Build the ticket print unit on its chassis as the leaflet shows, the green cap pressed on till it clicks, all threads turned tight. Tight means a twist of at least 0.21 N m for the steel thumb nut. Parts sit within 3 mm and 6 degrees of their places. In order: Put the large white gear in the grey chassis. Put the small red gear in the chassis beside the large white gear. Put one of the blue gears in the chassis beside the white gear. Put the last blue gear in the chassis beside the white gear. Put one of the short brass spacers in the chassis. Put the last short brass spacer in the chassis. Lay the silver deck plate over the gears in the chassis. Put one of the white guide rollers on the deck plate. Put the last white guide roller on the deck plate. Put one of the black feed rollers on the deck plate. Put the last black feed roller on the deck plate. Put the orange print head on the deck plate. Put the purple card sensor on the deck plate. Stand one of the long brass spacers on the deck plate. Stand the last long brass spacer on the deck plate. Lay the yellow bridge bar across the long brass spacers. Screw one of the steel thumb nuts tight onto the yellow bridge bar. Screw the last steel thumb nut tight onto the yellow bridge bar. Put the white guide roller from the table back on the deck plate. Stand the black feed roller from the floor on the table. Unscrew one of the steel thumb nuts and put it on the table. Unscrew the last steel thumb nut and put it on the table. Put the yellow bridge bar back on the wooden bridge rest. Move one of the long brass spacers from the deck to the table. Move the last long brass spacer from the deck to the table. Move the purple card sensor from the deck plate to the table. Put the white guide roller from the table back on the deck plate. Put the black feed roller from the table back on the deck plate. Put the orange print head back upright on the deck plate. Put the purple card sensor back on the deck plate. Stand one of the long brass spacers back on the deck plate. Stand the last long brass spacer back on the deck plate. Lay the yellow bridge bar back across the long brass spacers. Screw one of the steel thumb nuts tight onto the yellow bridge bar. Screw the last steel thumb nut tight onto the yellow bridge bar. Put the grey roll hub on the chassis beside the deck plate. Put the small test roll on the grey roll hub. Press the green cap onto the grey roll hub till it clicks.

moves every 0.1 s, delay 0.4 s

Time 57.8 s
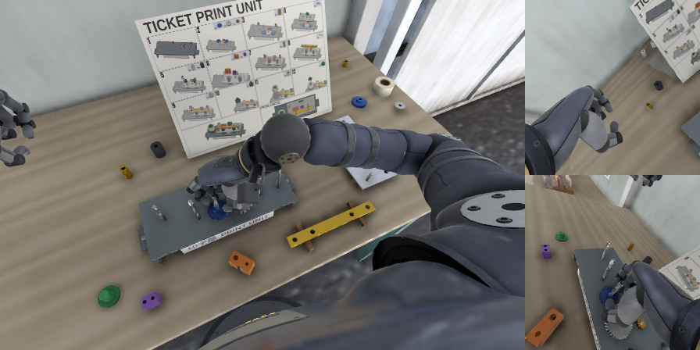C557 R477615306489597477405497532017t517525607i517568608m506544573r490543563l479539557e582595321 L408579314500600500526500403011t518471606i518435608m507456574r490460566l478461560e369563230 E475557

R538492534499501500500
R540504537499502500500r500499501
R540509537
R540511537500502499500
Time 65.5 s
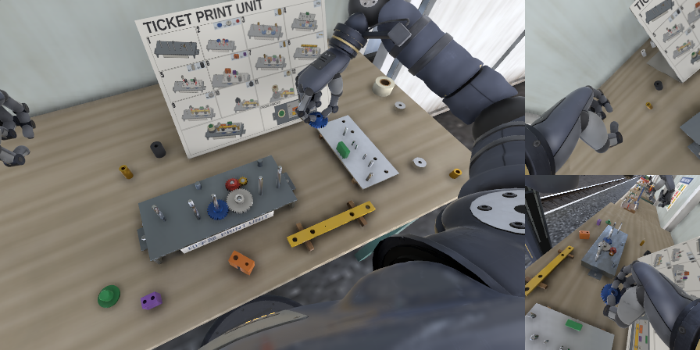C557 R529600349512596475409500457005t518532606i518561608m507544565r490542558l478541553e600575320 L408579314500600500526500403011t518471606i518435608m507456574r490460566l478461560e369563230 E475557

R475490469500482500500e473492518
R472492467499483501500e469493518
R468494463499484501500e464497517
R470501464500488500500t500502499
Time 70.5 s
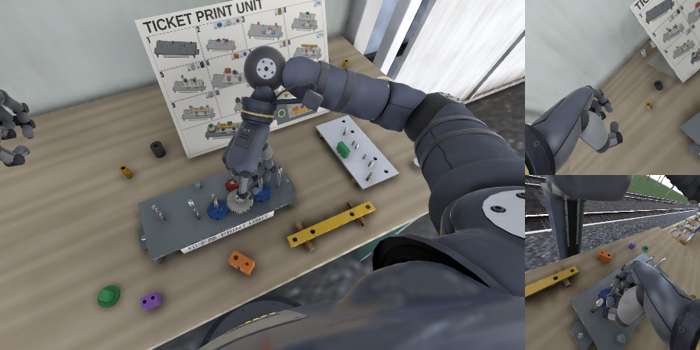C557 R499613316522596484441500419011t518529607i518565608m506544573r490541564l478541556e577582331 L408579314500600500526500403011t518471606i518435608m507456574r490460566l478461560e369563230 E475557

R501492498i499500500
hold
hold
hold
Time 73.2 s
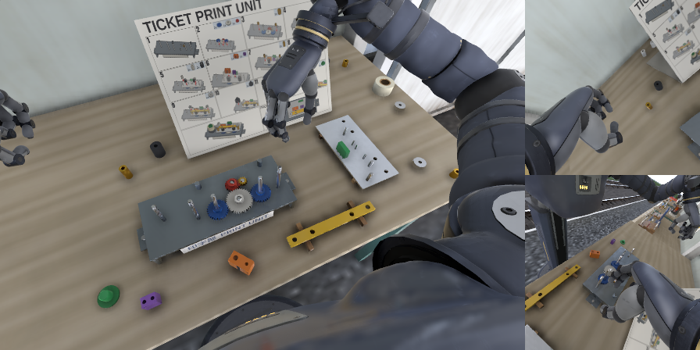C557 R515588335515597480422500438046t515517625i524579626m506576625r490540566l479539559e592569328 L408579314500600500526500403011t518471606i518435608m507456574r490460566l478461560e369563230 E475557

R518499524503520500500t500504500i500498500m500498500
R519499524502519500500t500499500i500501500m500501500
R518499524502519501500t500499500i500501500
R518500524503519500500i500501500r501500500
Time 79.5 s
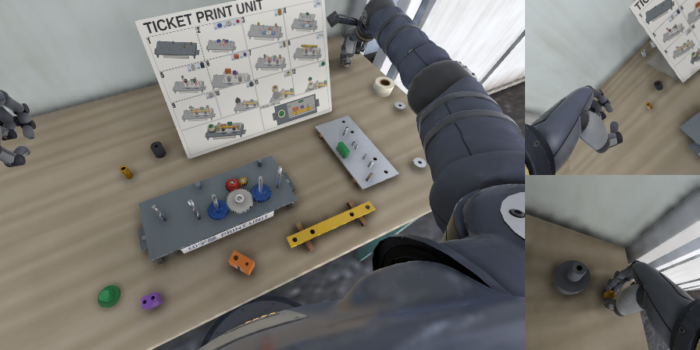C557 R568625441500600500509500600010t515533625i524557626m506559625r490540566l479539559e575570336 L408579314500600500526500403011t518471606i518435608m507456574r490460566l478461560e369563230 E475557

R500453496r499500497l500500498e500479504
R499446495e499475505
R498444493r500501497l500501498e498475504
R494447485500498500500
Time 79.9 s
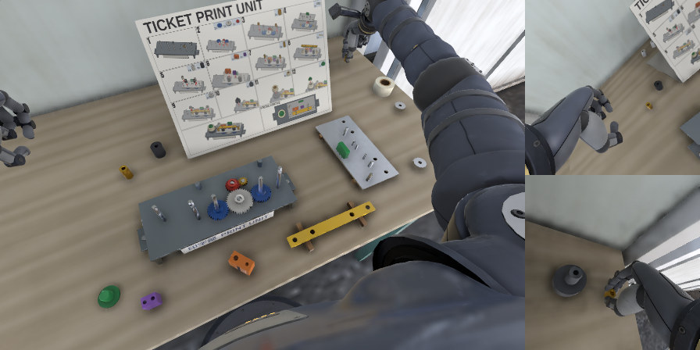C557 R568619441500600500509500600008t515535624i524557625m506560625r491540562l479540556e577568335 L408579314500600500526500403011t518471606i518435608m507456574r490460566l478461560e369563230 E475557

R490453475500495500500
R485465464500493501500r500501498l500501498
R481476455500491501500
R477484450499490500500
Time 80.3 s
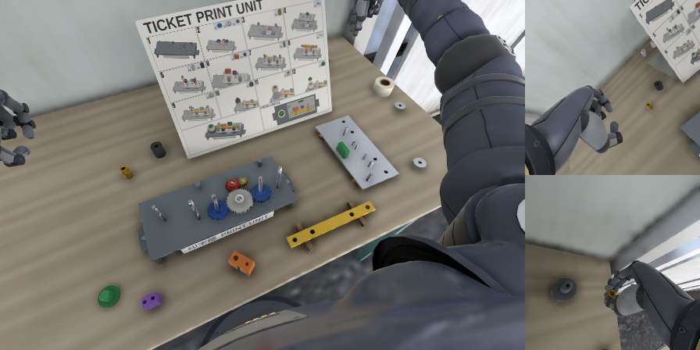C557 R567596440500600500509500600008t515535624i524557625m506560625r490540559l479540553e581560336 L408579314500600500526500403011t518471606i518435608m507456574r490460566l478461560e369563230 E475557

R474486450499489500500m499492496r499501499
R472486451499489501500
R471486452499489501500
R470486454499488501500
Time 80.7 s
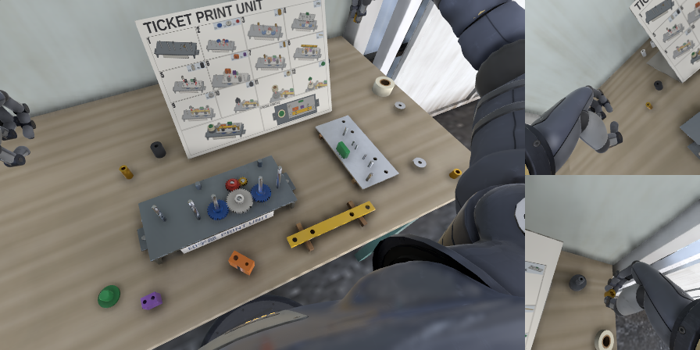C557 R560582424500600501498499600008t515535624i524557625m506560625r490542556l478541551e594558330 L408579314500600500526500403011t518471606i518435608m507456574r490460566l478461560e369563230 E475557

R468487455499488500500e502495499
R466487456499489500500
R464485457499489501500
R462485458499489501500
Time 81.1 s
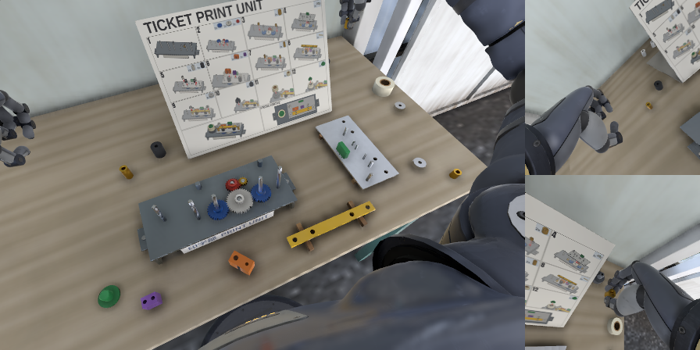C557 R548575404500600501482499598008t515535624i523557625m505559624r490542556l478541551e603557323 L408579314500600500526500403011t518471606i518435608m507456574r490460566l478461560e369563230 E475557

R461486460499488500500
R460486462499488500500
R459486463499489500500
R458485464500490501500
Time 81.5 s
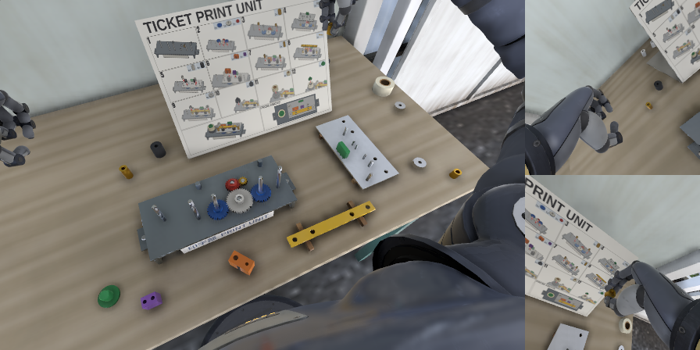C557 R536570388500600501468500595008t515535624i523557625m505559624r490542556l478541551e605555321 L408579314500600500526500403011t518471606i518435608m507456574r490460566l478461560e369563230 E475557

R457488466500491501500
R459500469499493500500e467499519
R463515472499495500500e473504514
R475532481
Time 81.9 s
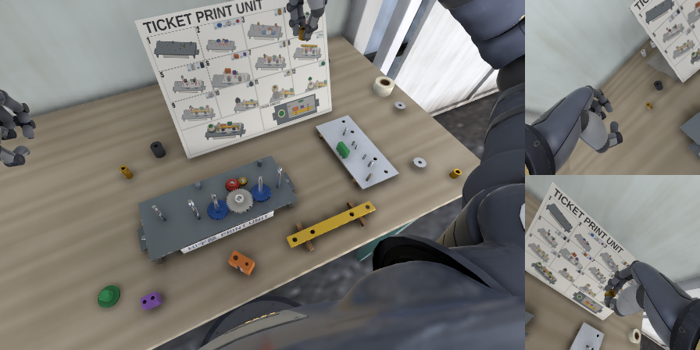C557 R517563370501600500451500587008t515535624i523557625m505559624r490542556l478541551e598554327 L408579314500600500526500403011t518471606i518435608m507456574r490460566l478461560e369563230 E475557

R488542490
R498537496
R501526498
R501513499
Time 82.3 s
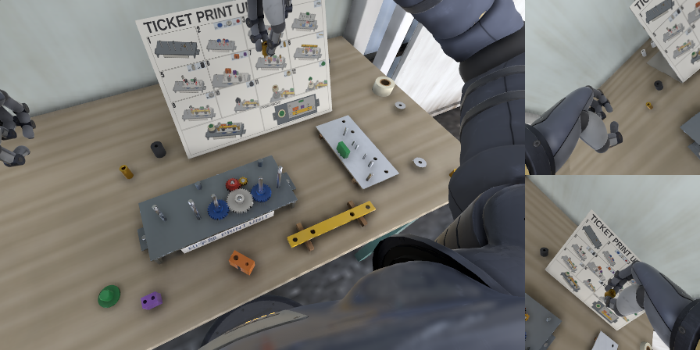C557 R502563359501600500444500583008t515535624i523557625m505559624r490542556l478541551e587554334 L408579314500600500526500403011t518471606i518435608m507456574r490460566l478461560e369563230 E475557

hold
hold
Rt501515495r500501500
R501500499
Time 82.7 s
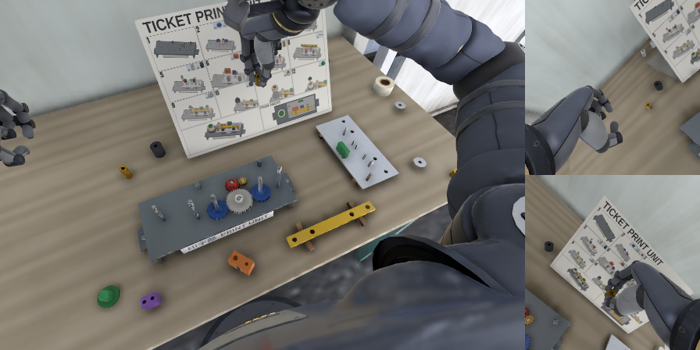C557 R498578356500600499443501582008t515535624i523557625m505559624r490542556l478541551e587560332 L408579314500600500526500403011t518471606i518435608m507456574r490460566l478461560e369563230 E475557

hold
hold
R501501500
hold
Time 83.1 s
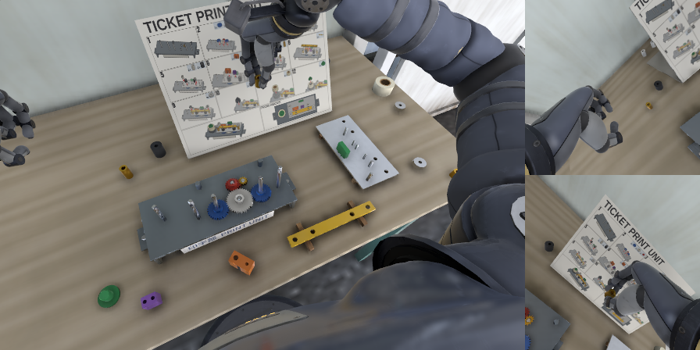C557 R498579357500600500443500582008t514535624i523557625m505559624r490543556l478541551e588561332 L408579314500600500526500403011t518471606i518435608m507456574r490460566l478461560e369563230 E475557

hold
hold
B500500502
B500500508
B500500517
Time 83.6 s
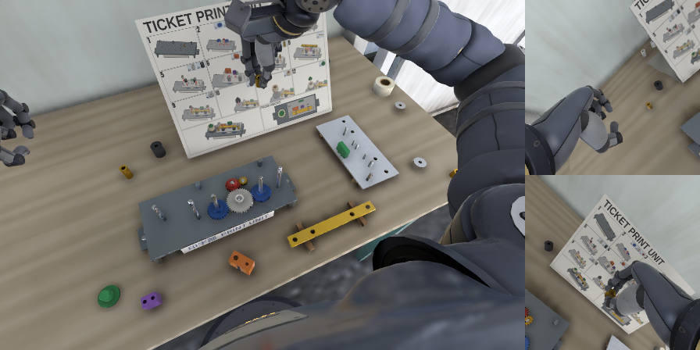C557 R498579357500600500443500582008t514535624i523557625m505559624r490543556l478541551e588561332 L408579314500600500526500403011t518471606i518435608m507456574r490460566l478461560e369563230 E475557

B500500527
R498500498 L499501498 B500500536
B500500544
L499500498 B500500552
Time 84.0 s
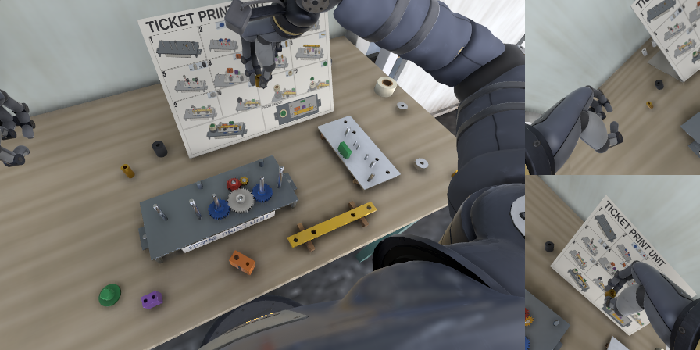C557 R498579357500600500443500582008t514535624i523557625m505559624r490543556l478541551e588561332 L408579314500600500526500403011t518471606i518435608m507456574r490460566l478461560e369563230 E475557

L500500498 B500500559
B500500565
R499500498 B499500568
R500500498501499500500 B499500573
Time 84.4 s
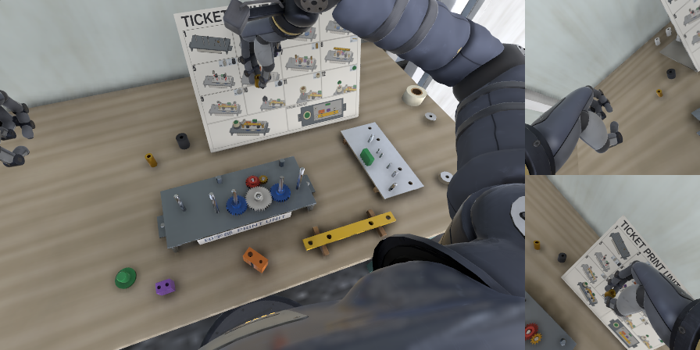C557 R498579357500600499443500582008t514535624i523557625m505559624r490543556l478541551e590561331 L408579314500600500526500403011t518471606i518435608m507456574r490460566l478461560e369563233 E475557

L501500497 B500500578
R500500498500500500500 B501500582
R499500499 B501500583
B500500584
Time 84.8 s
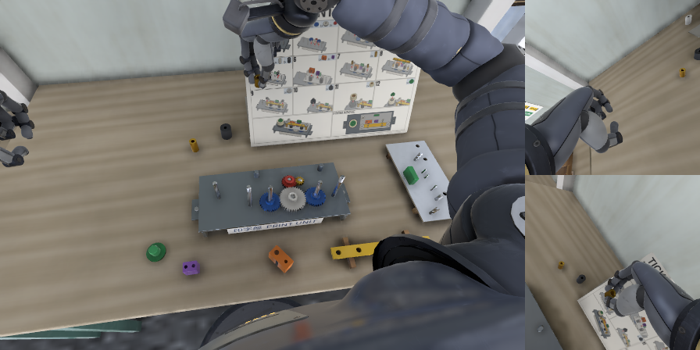C557 R498579357500600499443501582008t514535624i523557625m505559624r490543556l478541551e588561332 L408579314500600500526500403011t518471606i518435608m507456574r490460566l478461560e369563230 E475557

B500500583
B500500581
B500500579
B500500575
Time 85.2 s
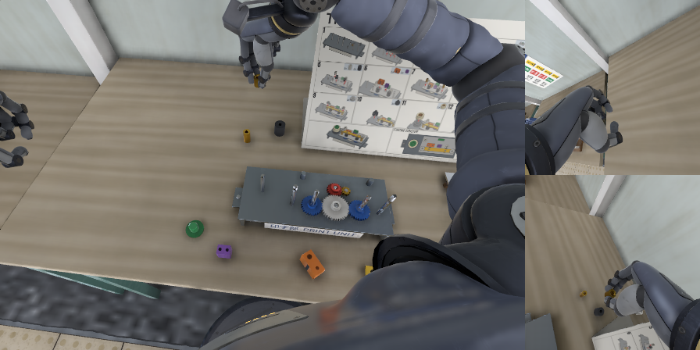C557 R498579357500600500443500582008t514535624i523557625m505559624r490543556l478541551e591561330 L408579314500600500526500403011t518471606i518435608m507456574r490460566l478461560e369563234 E475557

B500500571
B499500567
B500500560
R489498493 B500501552
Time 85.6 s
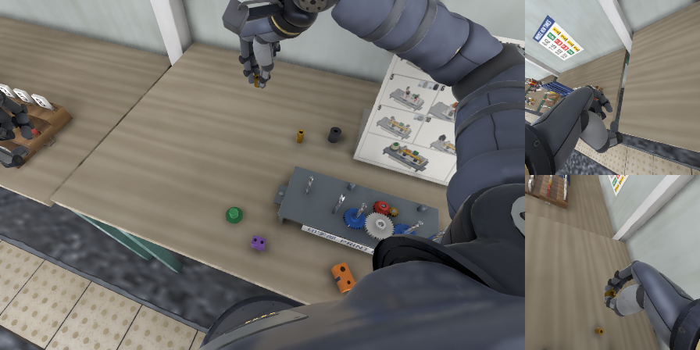C557 R498579357500600500443500582008t514535624i523557625m505559624r490543556l478541551e591561330 L408579314500600500526500403011t518471606i518435608m507456574r490460566l478461560e369563233 E475557

B500501545
L502499498 B500501536
R505501500 L505499501 B500501527
B500501518
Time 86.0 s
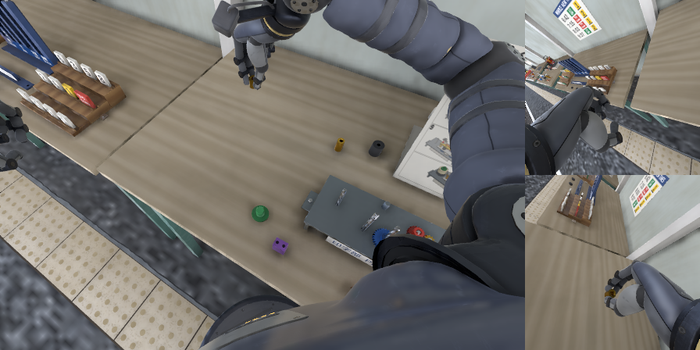C558 R494579355500600499443500582008t514535624i523557625m505559624r490543556l478541551e580561331 L404579312499600499526500403011t518471606i518435608m507456574r490460566l478461560e363563224 E475557

B500501509
R498499496 L497502497 B506501503
B518501500
B534500498
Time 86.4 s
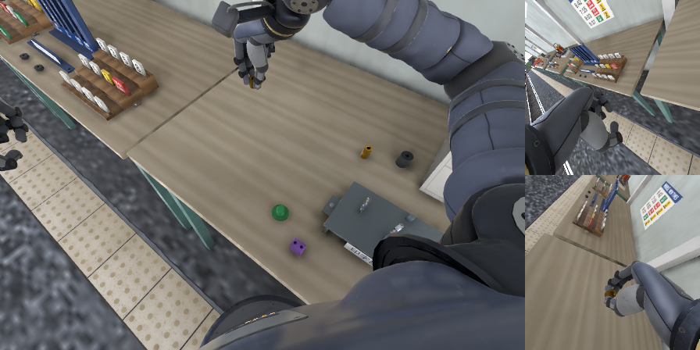C558 R494579355500600500443500582008t514535624i523557625m505559624r490543556l478541551e581561332 L404579312500600500526500403011t518471606i518435608m507456574r490460566l478461560e364564225 E475557

R497504505 B544500495
Rt501514495i498490496m501493497 L497504508 B545500495
B537500497
B522500497
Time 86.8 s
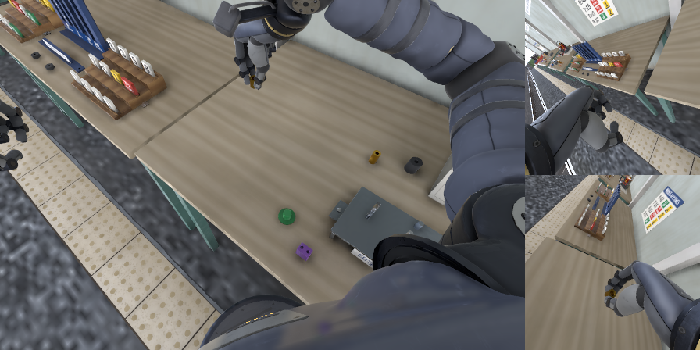C557 R495578356500600501443499582008t514535624i523556625m505559624r490543556l478541551e582561333 L404579313499600501526501403011t518471606i518435608m507456574r490460566l478461560e365564226 E475557

B507500497
B500500494
B499500491
B499500484
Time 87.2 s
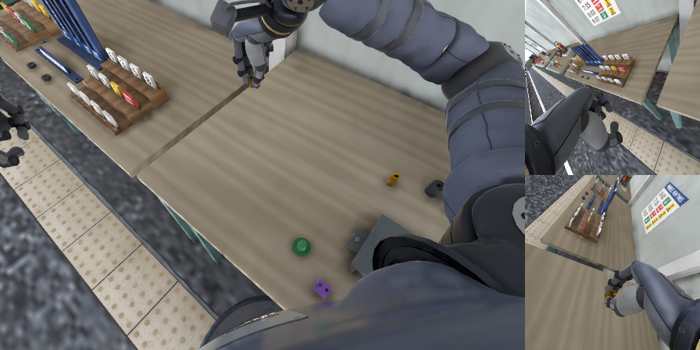C558 R494580357500600499443501582008t514534624i523556625m507559625r490543556l478541551e580561332 L403580314500600499526499403011t518471606i518435608m507456574r490460566l478461560e364564225 E475557

Rt503515495i499492497m499493497 B500500478
R497503503 B501500471
L499501499 B501500465
B500500458
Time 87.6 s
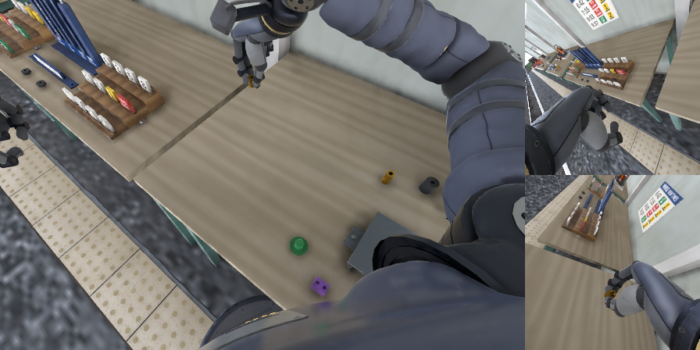C557 R493578358500600501443499582008t513534624i523556625m507559625r490543556l478541551e577561337 L403578315499600501526501403011t518471606i518435608m507456574r490460566l478461560e362564229 E475557

L502500499 B499500453
B500500448
R512500498500501501500 B500500444
B500500438
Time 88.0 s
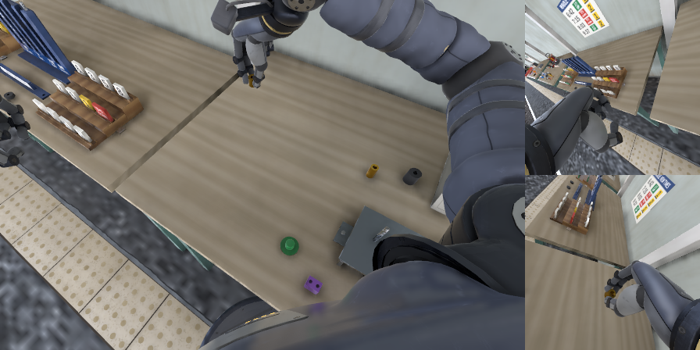C557 R494579358500600500443500582008t514534624i524555625m506559625r490543556l478541551e579561336 L404579315500600500526500403011t518471606i518435608m507456574r490460566l478461560e365564226 E475557

B500500434
B500500431
L496502498 B500500428
B501500424
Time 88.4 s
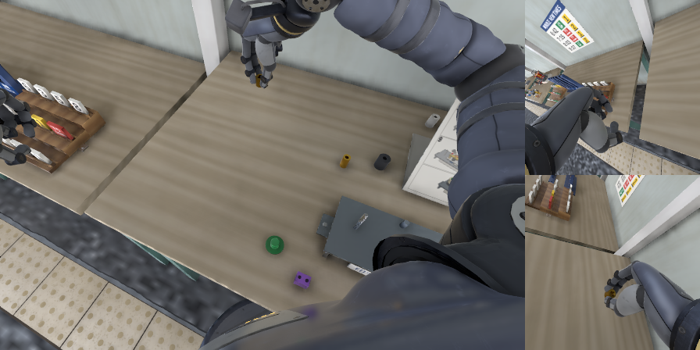C557 R499579357501600500443501582008t514535624i524555625m506559625r490543556l478541551e589561332 L408579315500600500526500403011t518471606i518435608m507456574r490460566l478461560e370563231 E475557

B501500420
R503501500 B500500418
B500500416
B500500415
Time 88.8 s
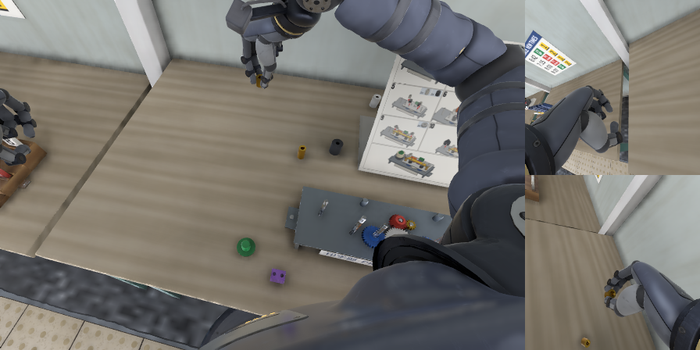C557 R499579357500600500443500582008t514535624i524555625m506559625r490543556l478541551e586561334 L409579315500600500526500403011t518471606i518435608m507456574r490460566l478461560e370563227 E475557

B500500414
B500500413
Rt504515496i497492497 B501500413
R501500498 B501500413
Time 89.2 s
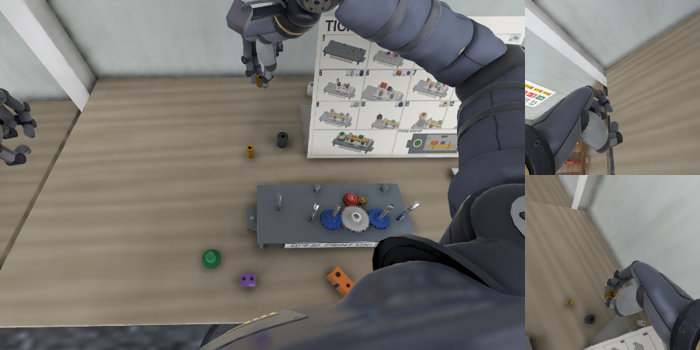C557 R499579357500600500443500582008t514535624i524555625m506559625r490543556l478541551e585561334 L408579315500600500526500403011t518471606i518435608m507456574r490460566l478461560e369563226 E475557

B500500414
B500500415
B500500415
B499500418
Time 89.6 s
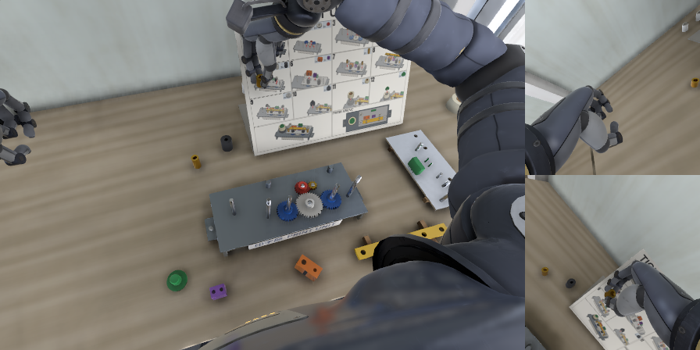C557 R499579357500600500443500582008t514535624i524556625m506559625r490543556l478541551e589561332 L408579315500600500526500403011t518471606i518435608m507456574r490460566l478461560e369563231 E475557

B499500422
B500500425
R499500498 B501500427
B501500431
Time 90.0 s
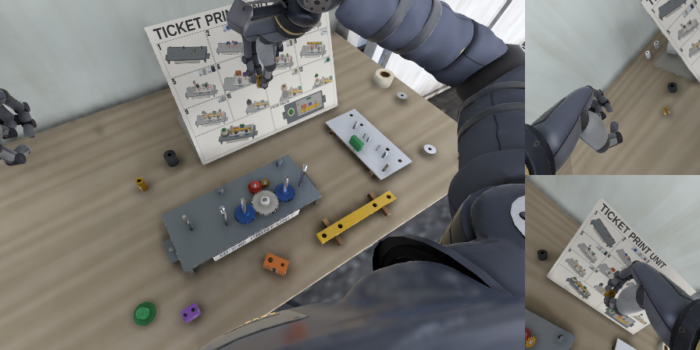C557 R499579357500600500443500582008t515535624i523556625m506559625r490543556l478541551e585561334 L408579314500600500526500403011t518471606i518435608m507456574r490460566l478461560e369563226 E475557

Rt502515495 B501500435
B501500440
B500500445
B500500450
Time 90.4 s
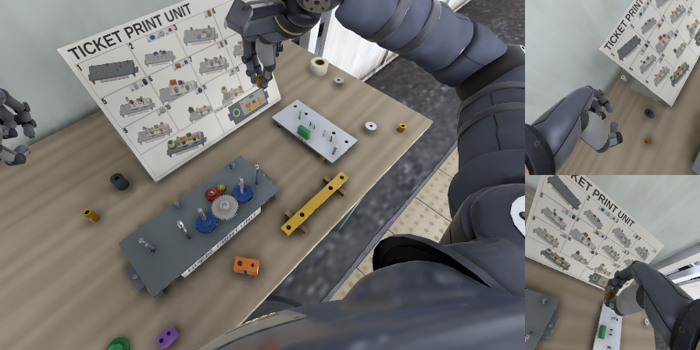C557 R499579357500600500443500582008t515535624i523556625m506559625r490543556l478541551e586561334 L408579315500600500526500403011t518471606i518435608m507456574r490460566l478461560e369563227 E475557

B500500455
L500501498 B500500460
B500500465
R500500498 B500500471
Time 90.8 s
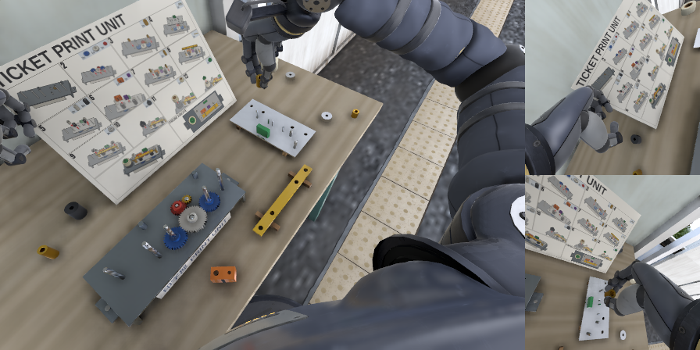C557 R499579357500600500443500582008t515535624i523556625m506559625r490543556l478541551e586561333 L408579315500600500526500403011t518471606i518435608m507456574r490460566l478461560e369563228 E475557

R499500498 L500500498 B500500478
B500500484
L499500498 B500500490
hold
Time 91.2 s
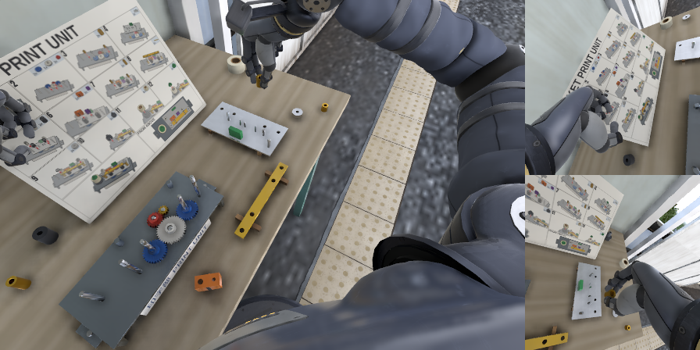C557 R499579357500600500443500582008t515535624i523556625m506559625r490543556l478541551e589561332 L408579314500600500526500403011t518471606i518435608m507456574r490460566l478461560e369563230 E475557

hold
hold
R499492496 B500500500
R495485491500499500500
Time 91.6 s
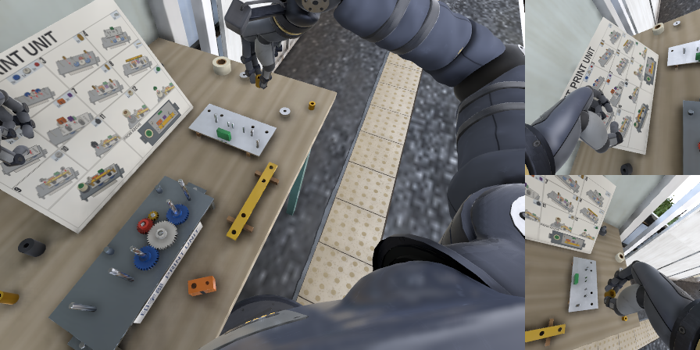C557 R498579357500600500443500582008t515535624i523556625m506559625r490543556l478541551e588561332 L408579314500600500526500403011t518471606i518435608m507456574r490460566l478461560e369563230 E475557

R486487478500497500500t501515495
R478494465500494500500
R474501458500489500500
R473505458500485500500
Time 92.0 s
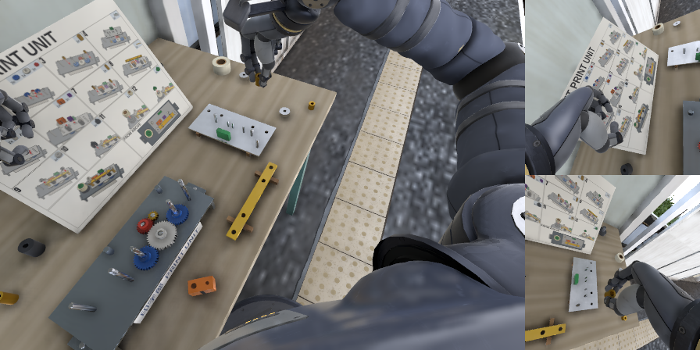C557 R498576356500600500443500582008t515535624i523556625m506559625r490543556l478541551e588561332 L408579314500600500526500403011t518471606i518435608m507456574r490460566l478461560e369563230 E475557

R474507459500483500500
R475508460500482500500
R475509460500481500500
R475509461499481500500
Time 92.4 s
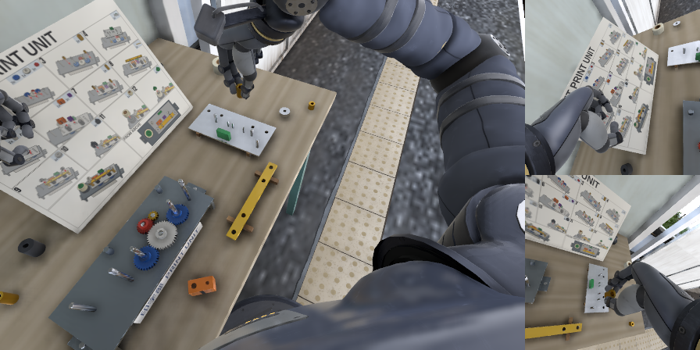C557 R489574342500600500434500575008t514535624i523556625m506559625r490543556l478541551e579560336 L408579314500600500526500403011t518471606i518435608m507456574r490460566l478461560e369563230 E475557

R475509461499482500500
R475508461500482501500e472505503
R475508460500482501500
R476508460500482500500
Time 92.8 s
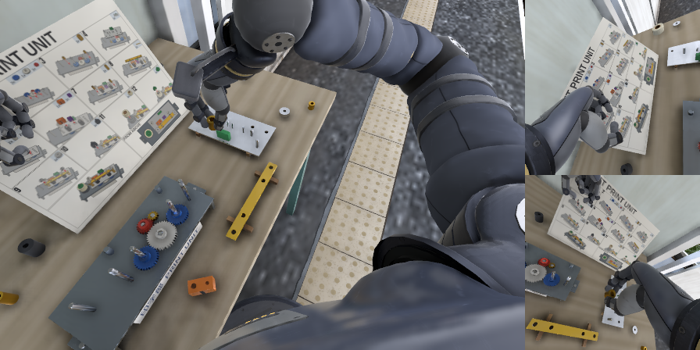C557 R478578325501600500416500554008t514535624i523556625m506559625r490543556l478541551e568562339 L408579314500600500526500403011t518471606i518435608m507456574r490460566l478461560e369563230 E475557

R475509461500482500500
R475509461500482500500
R475508461499482501500
R475508460499482501500
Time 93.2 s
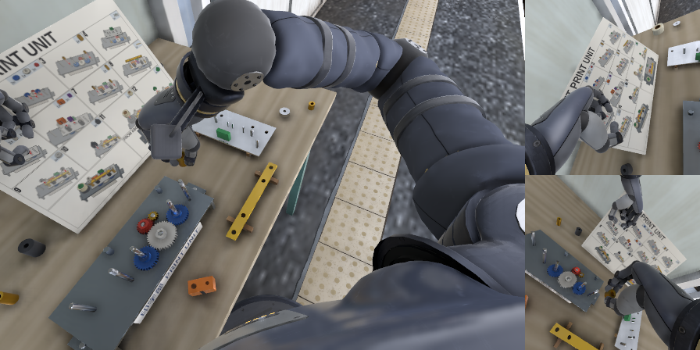C557 R467581309500600500405500530008t514535624i523556625m506559625r490543556l478541551e555564341 L408579314500600500526500403011t518471606i518435608m507456574r490460566l478461560e369563230 E475557

R475510459500483500500
R474511459500486500500
R477513464500490501500
R482514470500494501500
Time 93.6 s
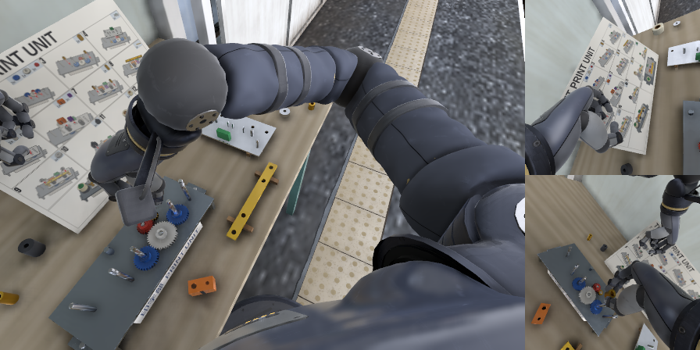C557 R457584294500600500400500507008t514535624i523556625m506559625r490543556l478541551e539567340 L408579314500600500526500403011t518471606i518435608m507456574r490460566l478461560e369563230 E475557

R489515480
R494515489
R498510495
hold
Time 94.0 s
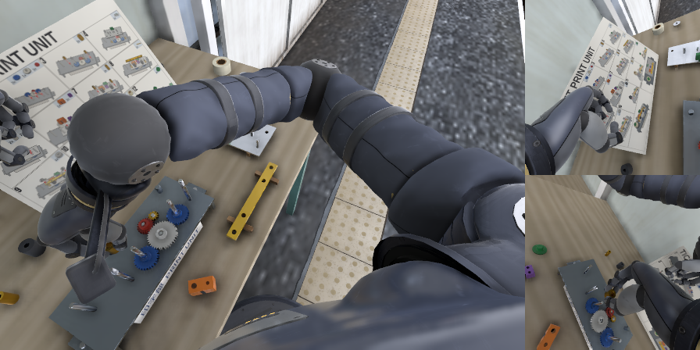C557 R446590277500600500401500485008t514535624i523556625m506559625r490543556l478541551e523569335 L408579314500600500526500403011t518471606i518435608m507456574r490460566l478461560e369563230 E475557

hold
hold
R502503498500501501500
R502506497499501502500
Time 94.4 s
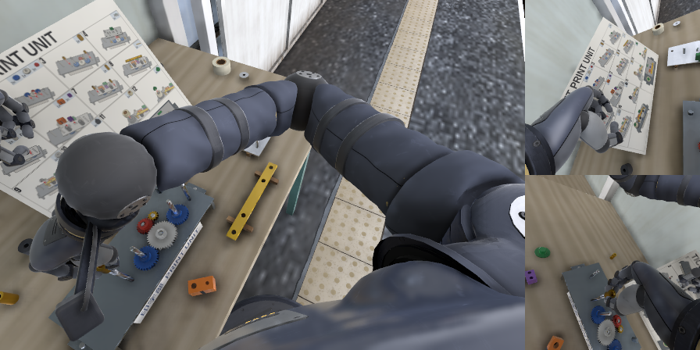C557 R443595272500600500401500484008t514535624i523556625m506559625r490543556l478541551e518572332 L408579314500600500526500403011t518471606i518435608m507456574r490460566l478461560e369563230 E475557

R502507498
R501507499
R501508499
R501510498
R501515498
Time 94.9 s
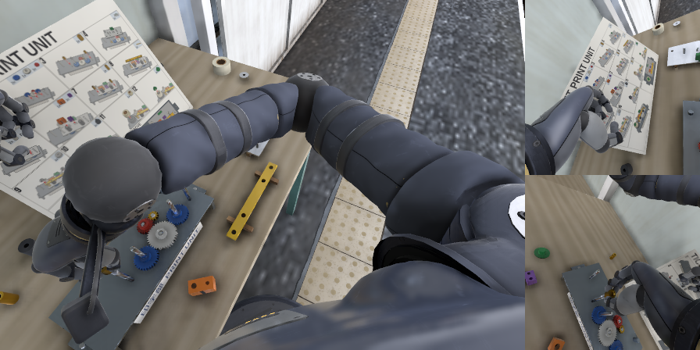C557 R443595272499600500401498485008t514535624i523556625m506559625r490543556l478541551e519574332 L408579314500600500526500403011t518471606i518435608m507456574r490460566l478461560e369563230 E475557

R501521499
R501525499
R501526499
R501525499
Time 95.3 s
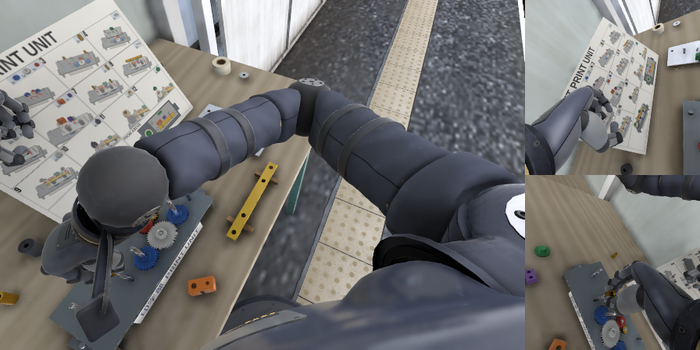C557 R443599272498600499401498485008t514535624i523556625m506559625r490543556l478541551e520576332 L408579314500600500526500403011t518471606i518435608m507456574r490460566l478461560e369563230 E475557

R501523499
R501518499
R501512499
R501506499t503515495
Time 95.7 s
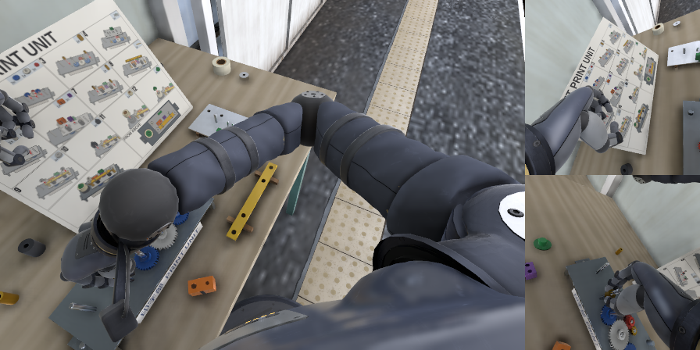C557 R443608272498600499401498485008t514535624i523556625m506560625r490543556l478541551e523582330 L408579314500600500526500403011t518471606i518435608m507456574r490460566l478461560e369563230 E475557

hold
hold
R501501499
hold
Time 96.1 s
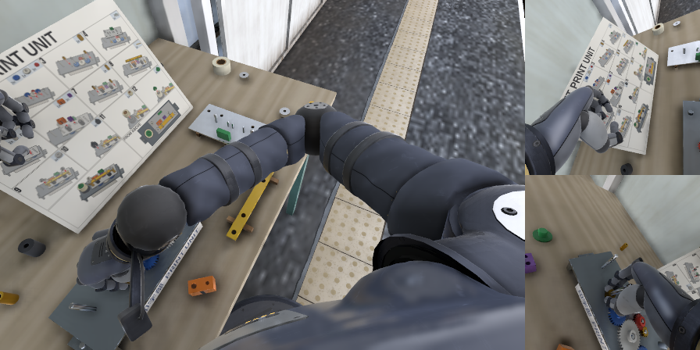C557 R443616272498600499401498485008t514535624i523556625m506560625r490543556l478541551e526586329 L408579314500600500526500403011t518471606i518435608m507456574r490460566l478461560e369563230 E475557

hold
hold
R501502499
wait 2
R501501499t502511497i499493498m500494498
Rt501504499i500498499m500498499
Rt500499500i500501500m500501500
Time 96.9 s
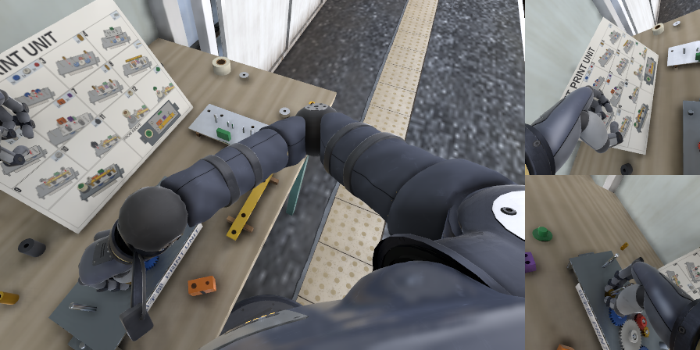C557 R443616272498600499401498485008t514535624i523556625m506560625r490543556l478541551e526586329 L408579314500600500526500403011t518471606i518435608m507456574r490460566l478461560e369563230 E475557

R501501499t500498500i499502500m500502500
Rt500497500i499503500m500503500
Rt500496500i500504500m500504500
Rt501495500i500508500m500506500r500498503l500500503
Ri500506500m500504500r500498506l500499503
Rm500501500r500498506l501498506
R500498499t500496500i500504500m500502500r500500502l500499503
